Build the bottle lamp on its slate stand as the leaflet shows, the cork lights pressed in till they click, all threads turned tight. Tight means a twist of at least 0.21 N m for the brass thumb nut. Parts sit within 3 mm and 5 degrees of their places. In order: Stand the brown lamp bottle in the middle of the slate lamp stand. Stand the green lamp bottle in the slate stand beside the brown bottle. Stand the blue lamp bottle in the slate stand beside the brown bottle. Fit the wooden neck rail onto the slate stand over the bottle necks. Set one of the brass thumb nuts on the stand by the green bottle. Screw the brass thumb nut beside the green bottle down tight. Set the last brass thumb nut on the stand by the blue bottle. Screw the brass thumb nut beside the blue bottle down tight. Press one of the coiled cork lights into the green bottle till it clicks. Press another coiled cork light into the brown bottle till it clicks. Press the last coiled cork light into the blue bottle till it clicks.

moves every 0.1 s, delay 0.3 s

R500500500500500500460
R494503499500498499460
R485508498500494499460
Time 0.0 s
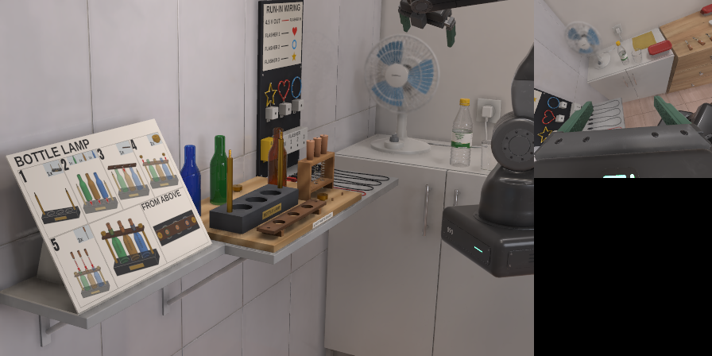C515 R601539742527566571580525446110e666484663

R473514496501490498500
R463519495501486496460
R456523494501483496468
R453524494501482496500
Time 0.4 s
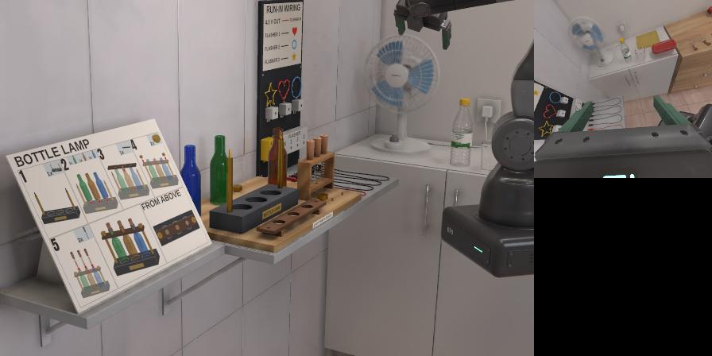C515 R595542741522565573585524453087e664483666

R453525493501482496500
R452525493501482496500
R452525493501481496500
R452525493500481496500
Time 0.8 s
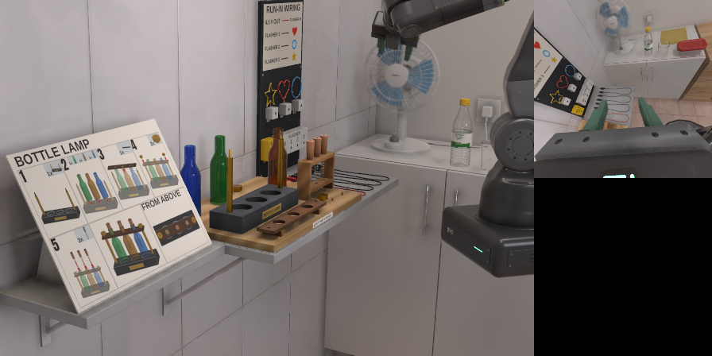C515 R575553739507562578596518478055e651481670

R453525493500481496500
R453525492501481496500
R453525491501482496500
R452525492501482496500
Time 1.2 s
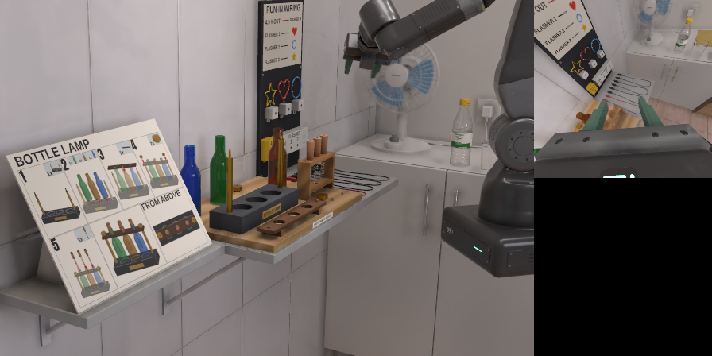C515 R553564736489562578599511505055e635480673

R454525492501481496500
R456523492501482496500
R464519493500485497500
R474514495500489498500
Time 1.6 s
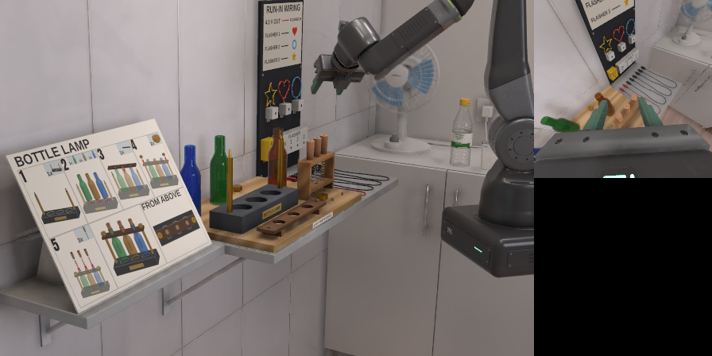C515 R532575733473562574595503532055e618483675

R485507498500494499500
R495502499
R500499499500499501500
hold
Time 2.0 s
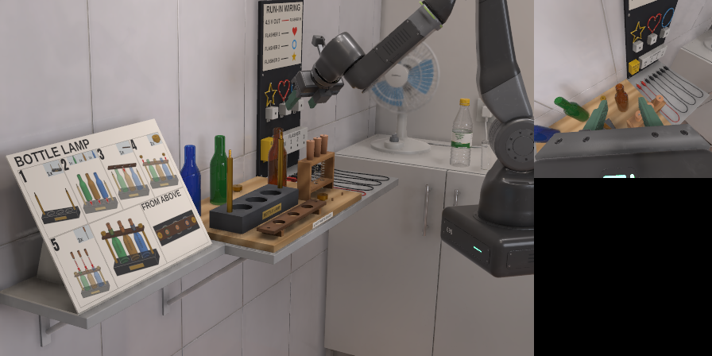C515 R520582731464563569588499547055e608485677

hold
hold
hold
hold
R502499500
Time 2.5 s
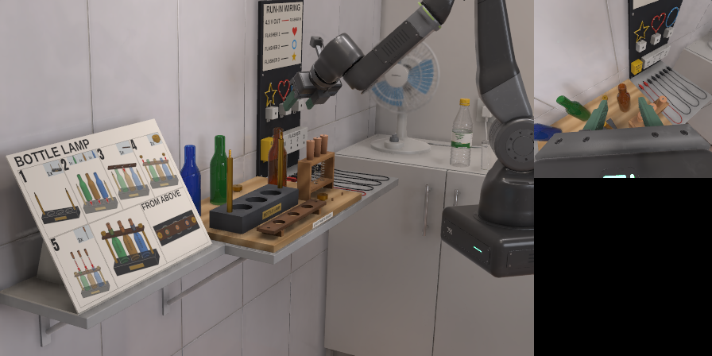C515 R520582730463563568588500548055e608485677

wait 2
R500500500
R497507505
R493515512
R488524519
R486530523
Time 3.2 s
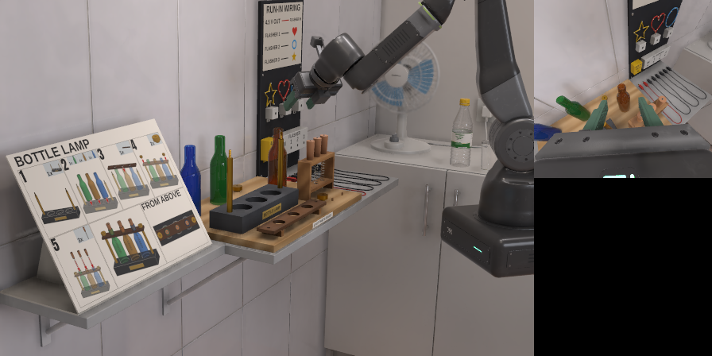C515 R520582731462562568588500548055e607486678

R486529523
R488524521
R490519519
R491517518
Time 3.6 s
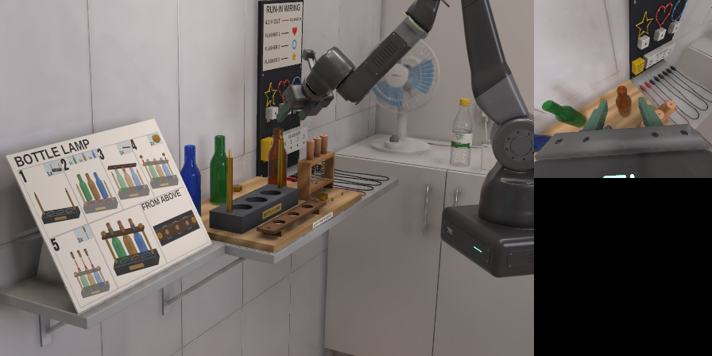C515 R514594740463563569588500548055e594491685

R492514516
R493511513
R497506507
R500501502500500500500
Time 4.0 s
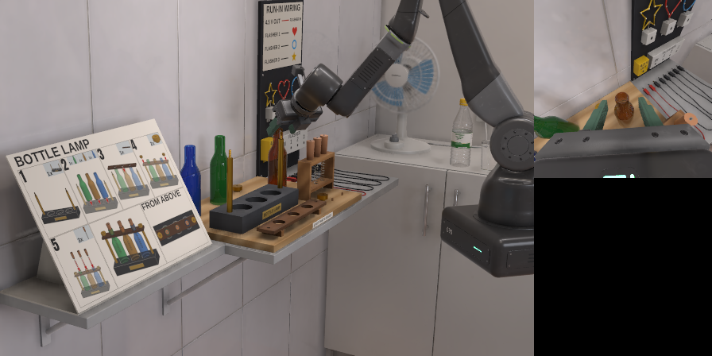C515 R509603749463563568588500548055e586497692

hold
R501499498500500500460
R501499499500500500460
R501499499500500500460
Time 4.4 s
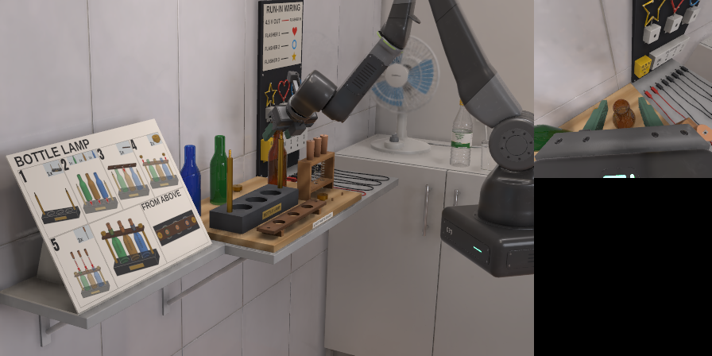C515 R508605752463563568588500548055e584498694

hold
R501499499500500500462
hold
hold
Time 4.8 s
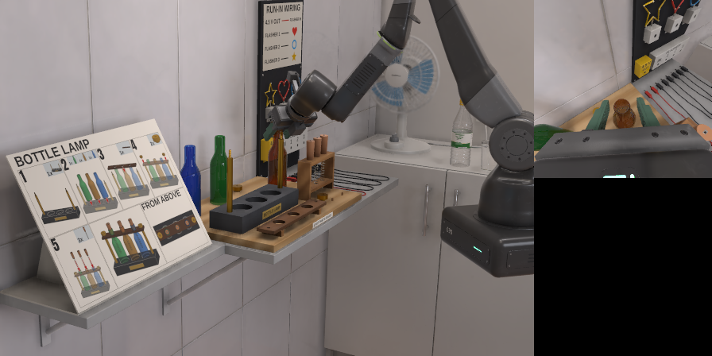C515 R508605752463563568588500548027e584498694

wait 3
R502489499
R501478498
R498470492500499501500
R493469484500498500500
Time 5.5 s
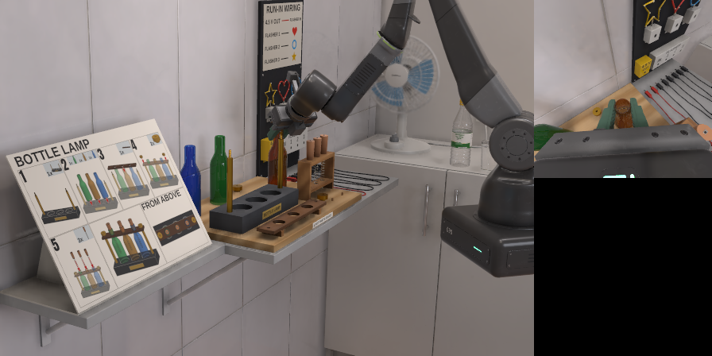C515 R508605752463563568588500548025e585498693

R486477471501495500500
R480488459501492500500
R477495453500492500500
R476496452500492500500
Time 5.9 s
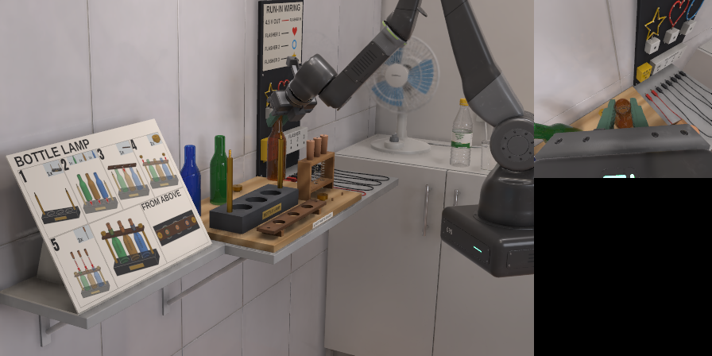C515 R505593747461563567586500550025e590493686

R476496452500491500500
R477497452500491500500
R478497452500492501500
R483496453500491501500
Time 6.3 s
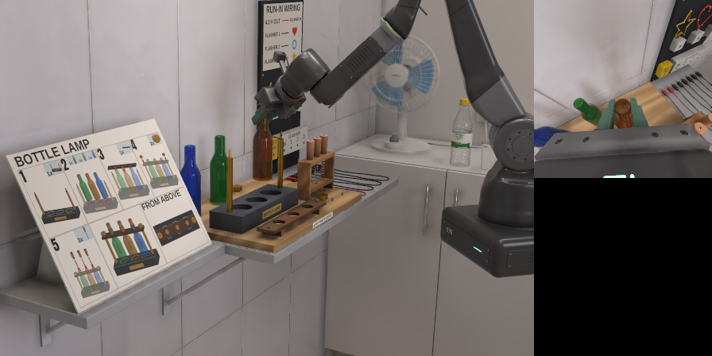C515 R494591726453563562579499561025e588494678

R502497458500491500500
R521498466500491500500
R523504479499494500500
R514510490499497500500
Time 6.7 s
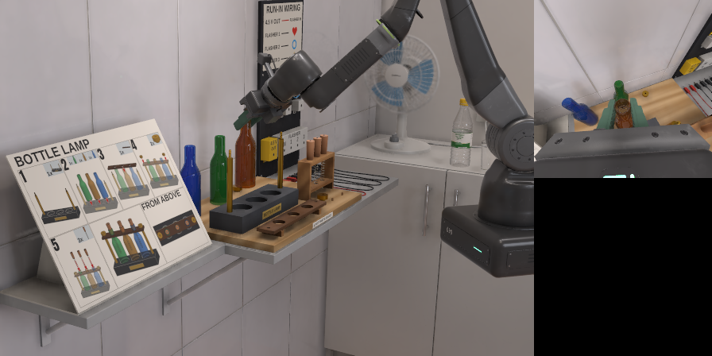C515 R486590705445563555571499571025e588494671

R506509497
hold
hold
hold
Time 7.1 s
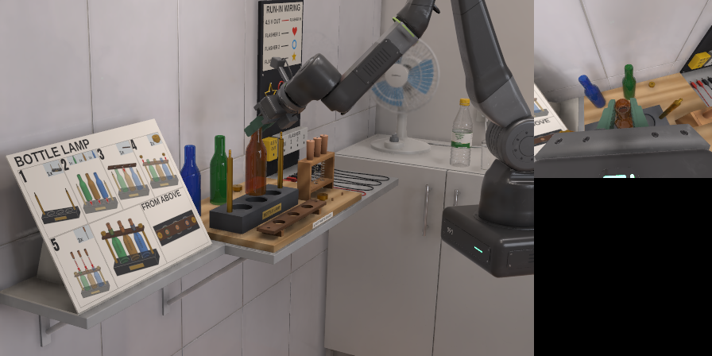C515 R493593697441563550565500576025e591492670

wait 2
R501504500
R500509500
R500511500
R501511500
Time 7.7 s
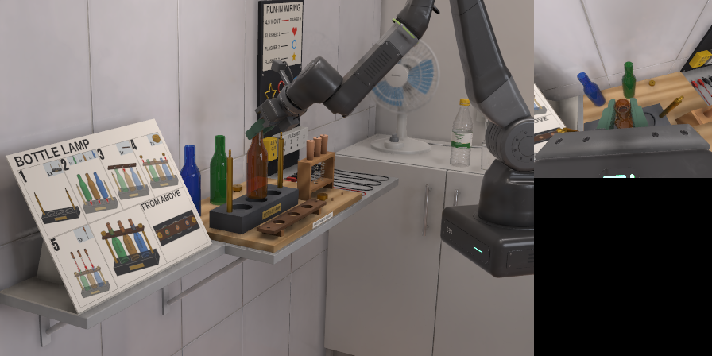C515 R493594697441563550565500576025e591492670

R502507500
hold
hold
R501500500500500500511
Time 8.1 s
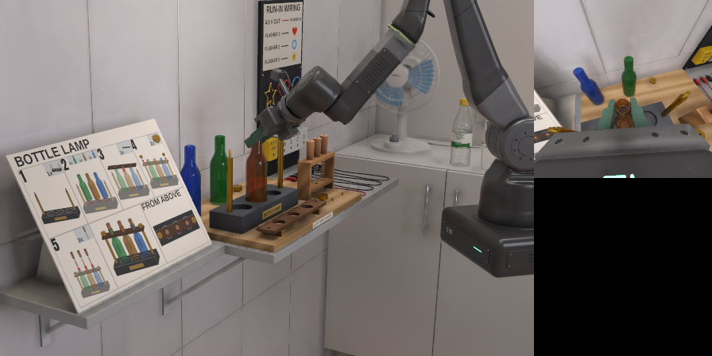C515 R493598697441563551565500576025e588494671

hold
hold
hold
hold
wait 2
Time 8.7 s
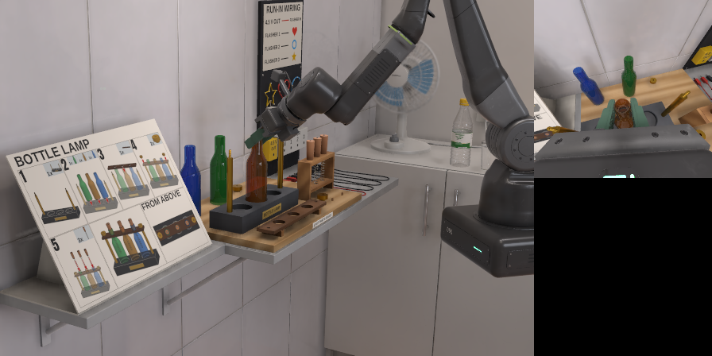C515 R493599697441563551565500576036e587494671

hold
R505493496
R507487495500500500519
R502486503499501499500
R492489514498503499500
R481496525498504499500
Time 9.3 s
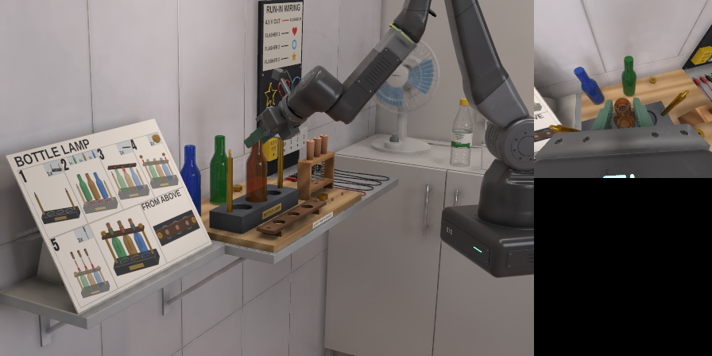C515 R494596696441563551565500576036e590492670

R474503531499505498500
R473505531499505498500
R476505528499504499500
R483503522499503499500
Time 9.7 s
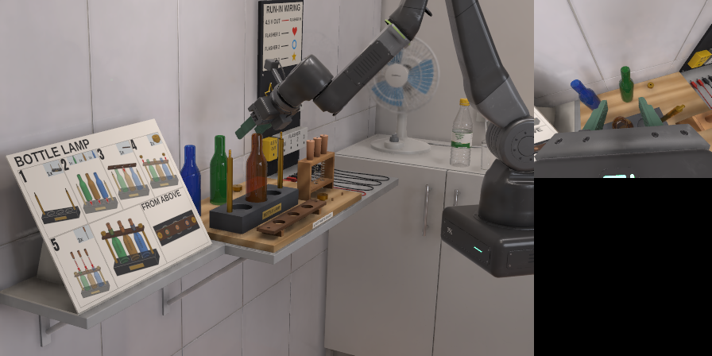C515 R487594706446566552569500572055e586495672

R489501514
R495500507500501500500
hold
hold
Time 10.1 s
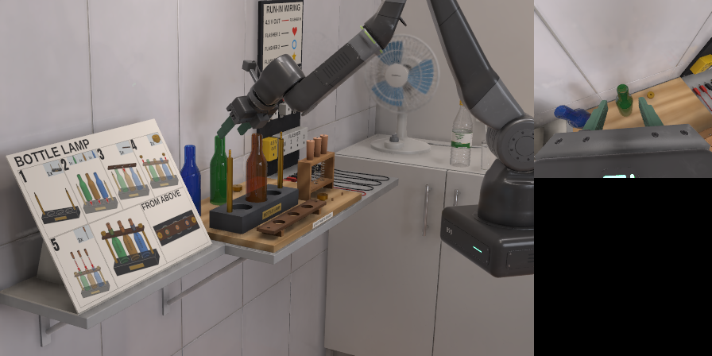C515 R478596716449568553572500569055e578500676

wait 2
R497504504
R493510508
R490514511
R489514512
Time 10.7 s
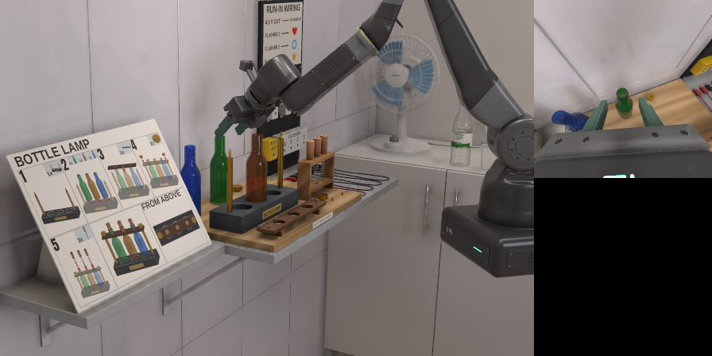C515 R478597717449568553573500569055e577501676

R491513511
R493511508
R496505504
hold
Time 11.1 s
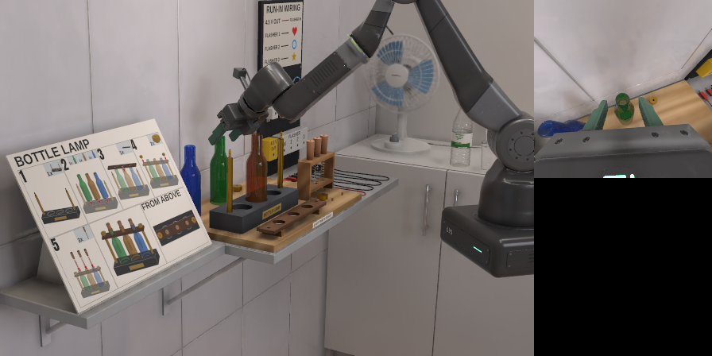C515 R473603722450568554573500569055e570506679

hold
R501499500500500500460
R501500500500500500460
R501500499500500500460
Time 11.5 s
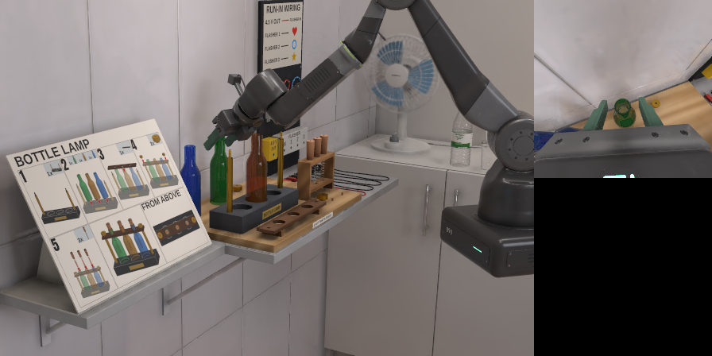C515 R471605724450568554573500569055e569507680

R501499499500500501460
R501498499500500501468
R502499500500500500500
hold
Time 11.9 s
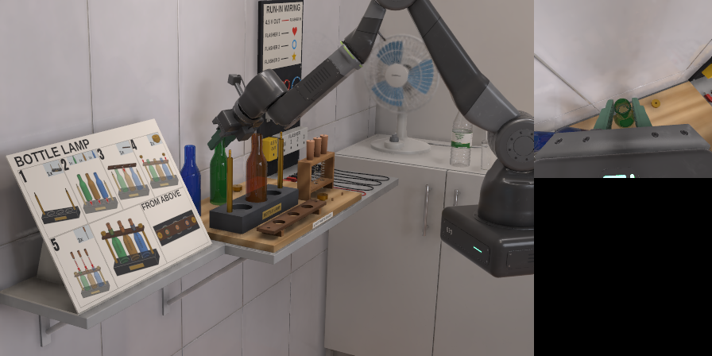C515 R471606724449568553573500569025e569507680

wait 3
R501490499
R501480498
R502471494
R502468487500499500500
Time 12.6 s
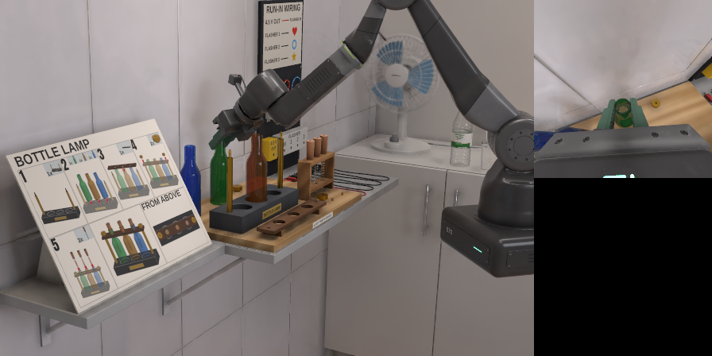C515 R471604724449568553573500569025e569507680

R504476471500496500500
R505486458501494501500
R505492452501493501500
R506495450500493500500
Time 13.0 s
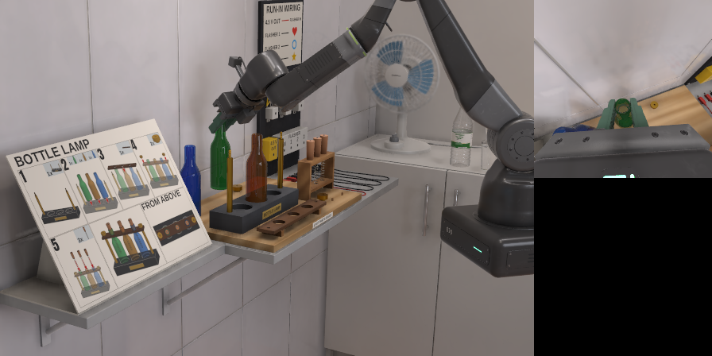C515 R472593717448568552571500571025e576501676

R508495451499493500500
R512496453499493500500
R522497461500493500500
R529500471500493500500
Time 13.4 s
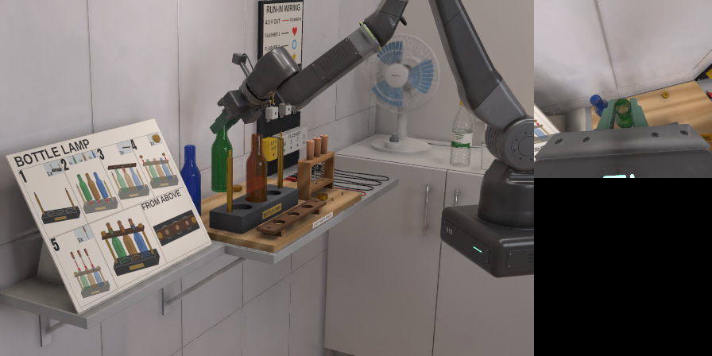C515 R474591695443567546563500578025e581498668

R524505483500495500500
R513510493
R505508497499499500500
hold
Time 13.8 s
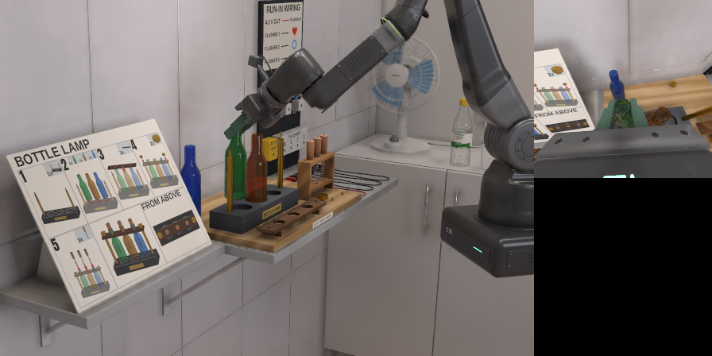C515 R484591682438567541555500583025e589493664

R502499501500500500500
hold
R501500500
R501503500
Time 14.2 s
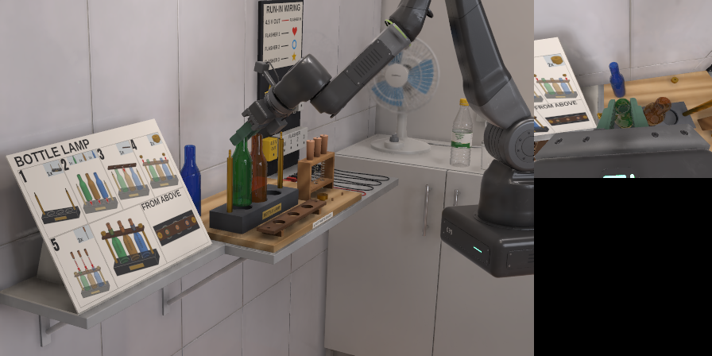C515 R485593681438568540554500584025e589493664

R501508501
R500511501
R501511500
R502507500
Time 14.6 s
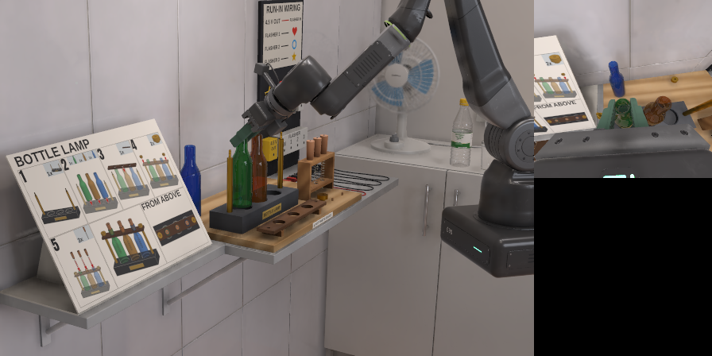C515 R485595681438568540555500584025e587494664

hold
hold
R501500500500500500511
hold
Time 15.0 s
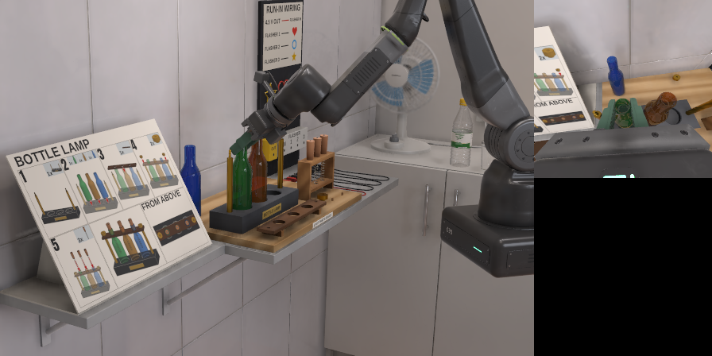C515 R484599681438568540555500584025e585495665

hold
hold
hold
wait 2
R501499500
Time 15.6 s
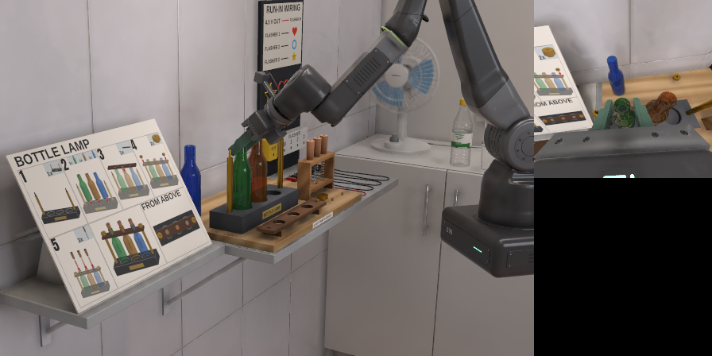C515 R484599681438568540555500584036e585496665

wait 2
R506492497
R510483495500500500519
R511474494
R506470495500501500500
R486479503500505500500
R466491511500509500500
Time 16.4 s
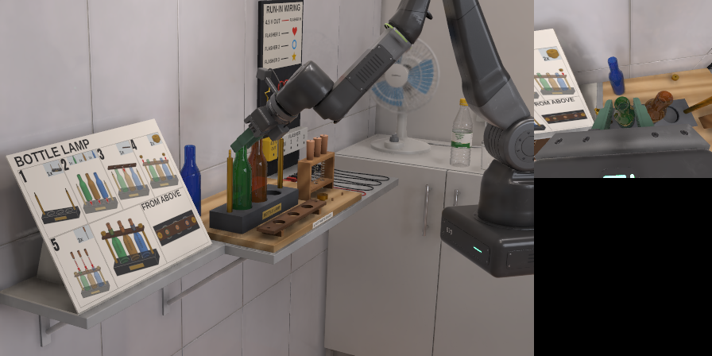C515 R487594680438568540555500584036e591492664

R456499515500511499500
R457501515501511500500
R463510513501509500500
R472518510500508500500
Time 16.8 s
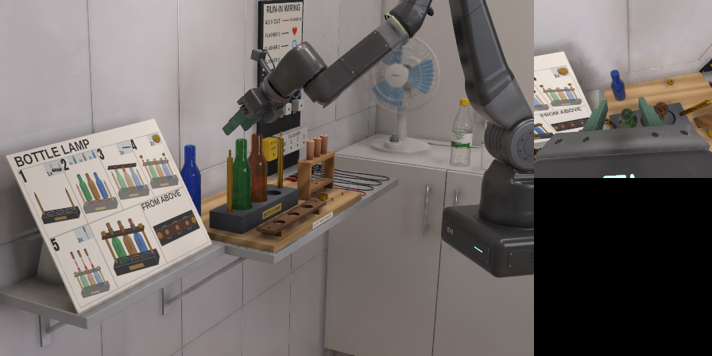C515 R478587682442568545562500578055e584496662

R484520506500505501500
R495517502
R501509501
hold
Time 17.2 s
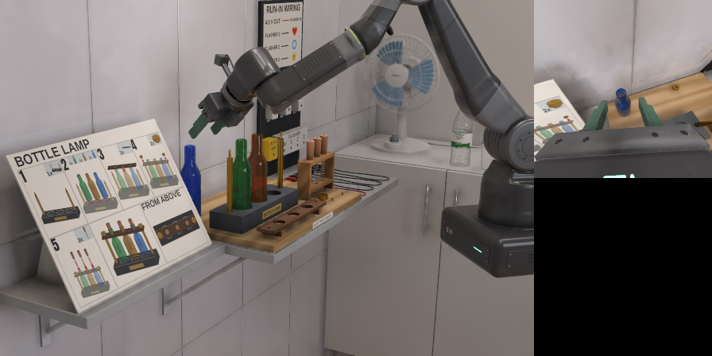C515 R463593687450568553572500569055e570507661

hold
hold
R497504504
R492510508
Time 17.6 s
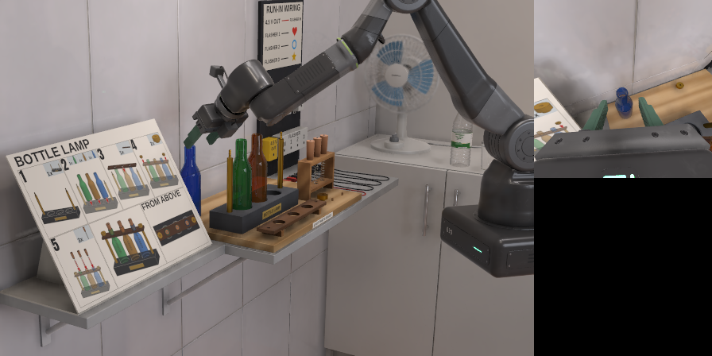C515 R462596688449568553572500569055e569508661

R489514512
R489516513
R490514512
R492511509
R497505505
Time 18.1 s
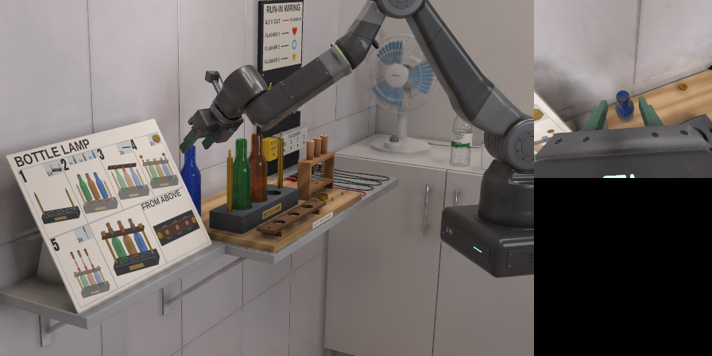C515 R458602692449568553572500569055e563513663

hold
R501498500
R501499500500500500460
R501499500500500500460
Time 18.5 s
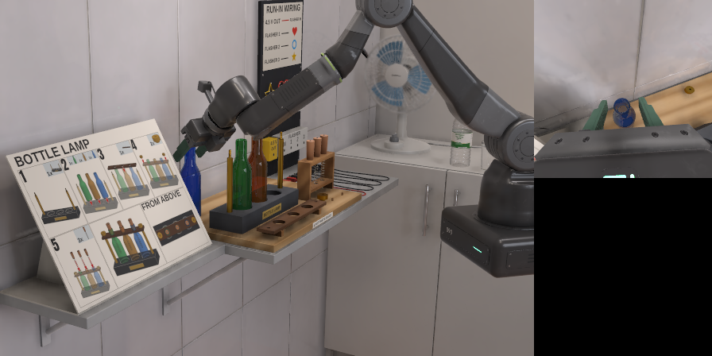C515 R455606695449568553572500569055e561515664

R501499499500500501460
R501499499500500501460
R501499500500500500472
hold
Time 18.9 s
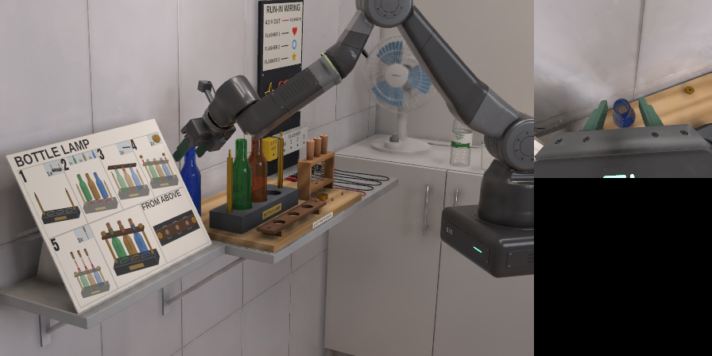C515 R455606695449568553572500569038e561515664

hold
hold
hold
hold
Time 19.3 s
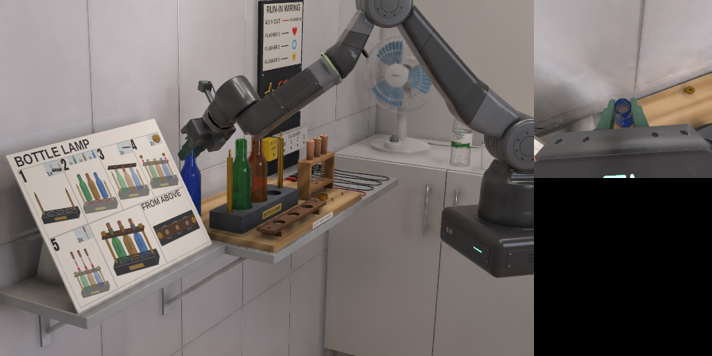C515 R455606695449568553572500569026e560515664

R501488500
R502477500
R509469504
R518469510
R530478519
R541489526
R545494529
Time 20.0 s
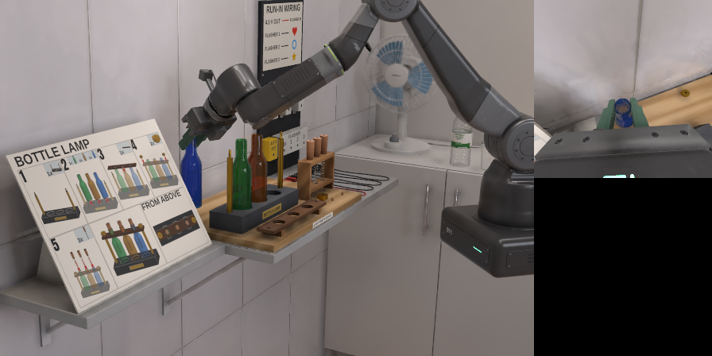C515 R457596697449568553572500569026e567508665

R546496529
R546497528500500500500
R547496525
R547497510
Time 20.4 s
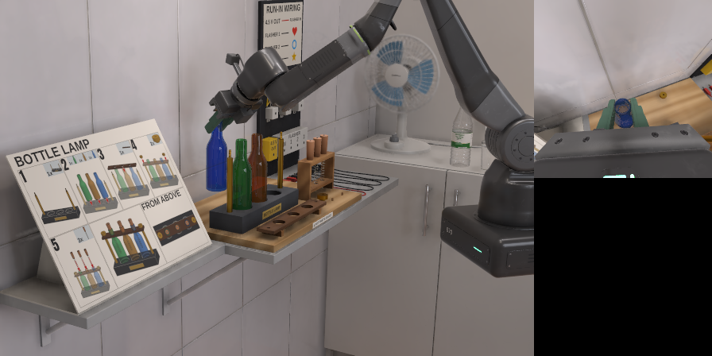C515 R475591708449568553572501569026e581498672

R545499495500499500500
R532505490
R518510492
R507508496
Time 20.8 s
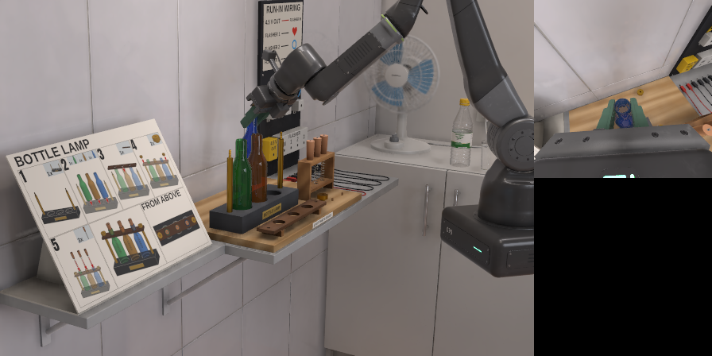C515 R495590715448567553572501570026e595490675

hold
hold
hold
R501504500
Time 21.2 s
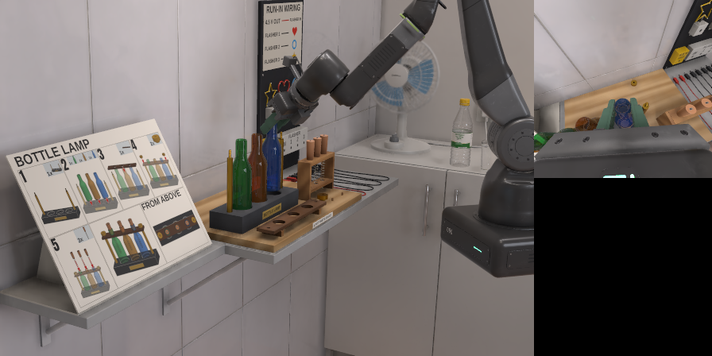C515 R502593712448568552571501570026e596489675

R501509500501500500500
R501511500
R501511499
R501508499
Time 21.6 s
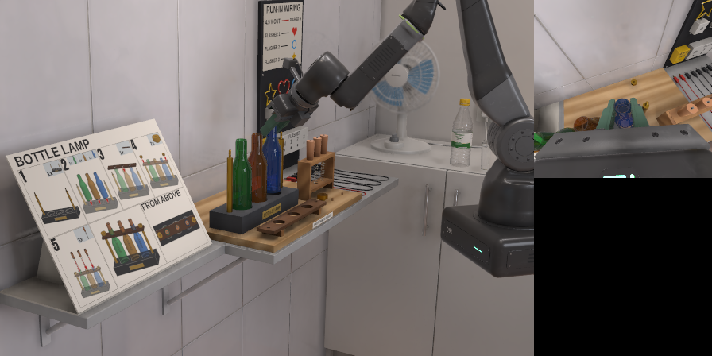C515 R502596712448567553571500570026e594490676

hold
hold
R501500500
R501500500500500499510
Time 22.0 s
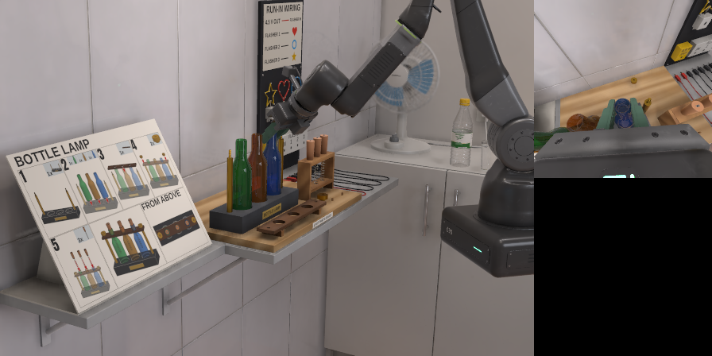C515 R502599712448567553571500570026e592491676

hold
hold
hold
hold
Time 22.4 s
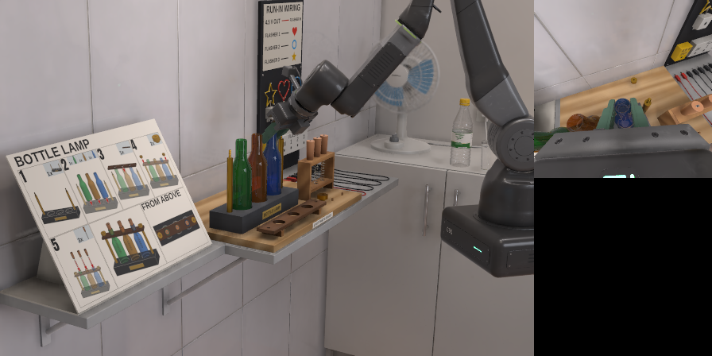C515 R502599712448567553571500570026e592491676

hold
R505491495
R510482491499501501528
R512473490495508503500
R511471491490517505500
